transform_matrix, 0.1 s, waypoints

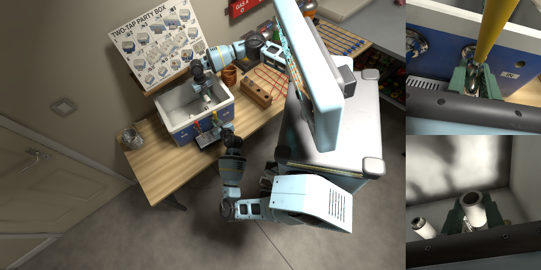R 545 -253 182, -19 18 -97, -69 -73 0, 32. L 447 -119 164, 67 -64 -36, -69 -72 0, 23. Base. Camera 191 393 1079, 29 -39 -87, -93 -32 -16
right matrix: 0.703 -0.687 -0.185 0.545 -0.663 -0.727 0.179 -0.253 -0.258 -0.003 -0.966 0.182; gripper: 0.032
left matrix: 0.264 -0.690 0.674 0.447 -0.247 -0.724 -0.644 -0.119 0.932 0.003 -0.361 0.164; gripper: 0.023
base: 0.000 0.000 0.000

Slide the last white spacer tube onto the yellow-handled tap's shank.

right matrix: 0.705 -0.684 -0.185 0.562 -0.662 -0.729 0.173 -0.241 -0.253 0.001 -0.967 0.164; gripper: 0.000
left matrix: 0.272 -0.689 0.672 0.447 -0.237 -0.724 -0.647 -0.119 0.933 0.016 -0.360 0.164; gripper: 0.000
